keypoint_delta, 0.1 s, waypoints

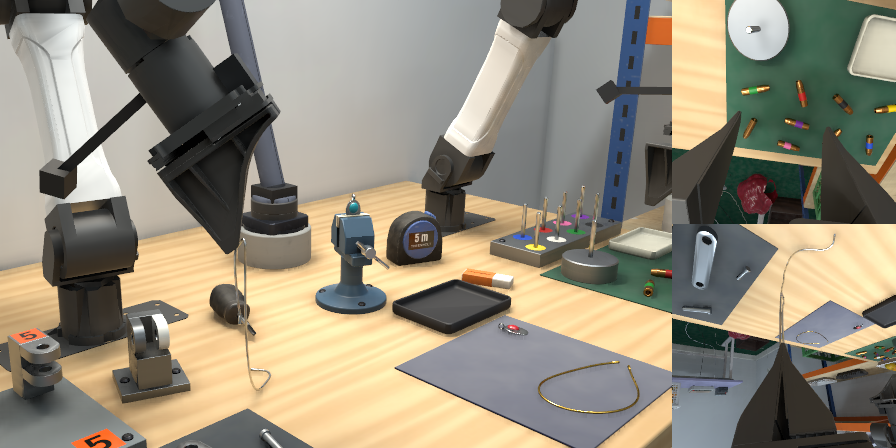R -86 181 579, 58 81 -3, -1 5 100, 0. L 412 215 913, -3 100 0, 74 2 67, 75. Camera 335, 0 28 96, 100 -2 0

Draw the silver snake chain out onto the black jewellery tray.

hold
